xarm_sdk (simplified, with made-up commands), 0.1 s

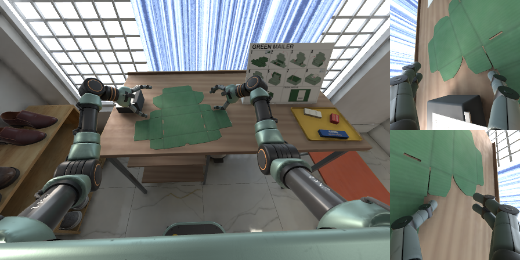R 738 -131 824, 43 63 -64, 73 18 66, 68, tips 0 -43 146, 12 42 147, -12 42 147. L 700 224 853, 44 -63 -64, -73 17 -66, 126, tips 0 73 145, 12 -72 147, -12 -72 147. Base. Head -2 52. Camera 130 -3 1340, 61 -2 -79, -3 -100 0
right.set_servo_cartesian([737.9, -131.1, 824.1, 133.9, -22.6, 125.3])
right.set_gripper_position(455)
right.move_thumb(0.0, -43.0, 145.6)
right.move_index(11.5, 41.6, 146.5)
right.move_middle(-11.5, 41.6, 146.5)
left.set_servo_cartesian([699.7, 224.2, 853.0, -134.1, -22.7, -124.4])
left.set_gripper_position(850)
left.move_thumb(0.0, 73.2, 145.5)
left.move_index(11.5, -71.7, 146.6)
left.move_middle(-11.5, -71.7, 146.6)
base.move(0.0, 0.0, 0.0)
head.move(-2.0, 52.0)

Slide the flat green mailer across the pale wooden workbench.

right.set_servo_cartesian([737.8, -131.9, 817.1, 133.9, -22.4, 125.3])
right.set_gripper_position(459)
right.move_thumb(0.0, -43.7, 145.7)
right.move_index(11.5, 41.9, 146.5)
right.move_middle(-11.5, 41.9, 146.5)
left.set_servo_cartesian([703.5, 224.4, 840.0, -134.1, -22.5, -124.3])
left.move_thumb(0.0, 73.0, 145.1)
left.move_index(11.5, -71.8, 146.6)
left.move_middle(-11.5, -71.8, 146.6)
base.move(0.0, -0.1, 0.0)
head.move(-2.0, 52.1)
